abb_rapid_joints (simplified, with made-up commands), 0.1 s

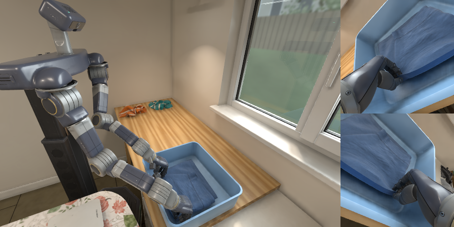R joints 24 26 13 64 19 -74 -59, 507 -388 834, -13 -5 -99, 93 34 -14, 1, tips 11 33 125, 21 48 125, 2 50 127, -13 47 122, -28 49 110. L joints -75 46 49 43 -61 -67 70, 432 -175 834, -13 -5 -99, -93 -33 14, 1, tips 18 -37 124, 23 -54 125, 4 -51 126, -13 -47 121, -27 -49 109. Torso joints 692. Base. Camera 438 -789 1542, 7 88 -46, 100 -8 0
T_ROB_R: MoveAbsJ [23.7,26.4,13.2,64.3,18.6,-73.9,-59.0], v10, fine, tool0;
T_ROB_R: g_MoveTo 0.9;
T_ROB_R: Set_thumb [11.1,32.7,124.6];
T_ROB_R: Set_index [21.3,47.6,124.8];
T_ROB_R: Set_middle [1.6,49.5,126.8];
T_ROB_R: Set_ring [-12.7,46.9,121.7];
T_ROB_R: Set_little [-28.0,49.2,109.7];
T_ROB_L: MoveAbsJ [-74.8,45.9,49.5,43.3,-61.3,-67.2,70.3], v10, fine, tool0;
T_ROB_L: g_MoveTo 0.6;
T_ROB_L: Set_thumb [18.1,-36.7,124.1];
T_ROB_L: Set_index [23.1,-53.6,125.4];
T_ROB_L: Set_middle [4.0,-50.9,126.2];
T_ROB_L: Set_ring [-12.9,-47.1,121.2];
T_ROB_L: Set_little [-27.2,-49.1,108.7];
Set_torso [692.5];
Set_base [0.0,0.0,0.0];

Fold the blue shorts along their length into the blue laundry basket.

T_ROB_R: MoveAbsJ [23.7,26.5,13.2,64.2,18.5,-74.1,-58.8], v20, fine, tool0;
T_ROB_R: g_MoveTo 0.0;
T_ROB_R: Set_thumb [17.9,65.3,111.2];
T_ROB_R: Set_index [19.0,31.0,116.1];
T_ROB_R: Set_middle [4.8,37.9,120.7];
T_ROB_R: Set_ring [-12.6,46.4,121.7];
T_ROB_R: Set_little [-27.7,50.1,109.6];
T_ROB_L: MoveAbsJ [-74.7,46.0,49.5,43.3,-61.3,-67.4,70.3], v20, fine, tool0;
T_ROB_L: g_MoveTo 0.4;
T_ROB_L: Set_thumb [18.5,-65.7,111.0];
T_ROB_L: Set_index [20.2,-37.9,118.2];
T_ROB_L: Set_middle [4.9,-40.4,120.5];
T_ROB_L: Set_ring [-12.8,-47.7,121.1];
T_ROB_L: Set_little [-27.1,-49.1,108.7];
Set_base [-0.1,-0.1,0.0];
